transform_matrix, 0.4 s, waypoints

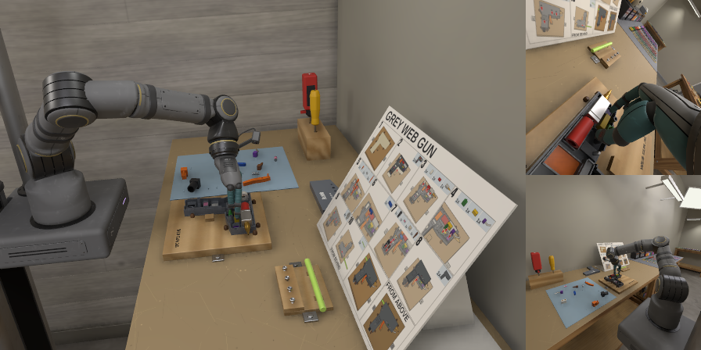R 476 -131 54, 0 0 -100, 3 -100 0, 22, tips 13 16 105, 13 64 106, 6 37 56. Base. Camera 477 -1007 535, 6 91 -42, 99 -10 -6
matrix: 1.000 0.025 0.002 0.476 0.025 -1.000 0.004 -0.131 0.002 -0.004 -1.000 0.054; gripper: 0.022; thumb: 0.013 0.016 0.105; index: 0.013 0.064 0.106; middle: 0.006 0.037 0.056
base: 0.000 0.000 0.000

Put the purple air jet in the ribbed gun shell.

matrix: 0.953 0.302 0.000 0.494 0.302 -0.953 0.004 -0.026 0.001 -0.004 -1.000 0.081; gripper: 0.010; thumb: 0.013 0.025 0.104; index: 0.014 0.055 0.105; middle: 0.005 0.037 0.060
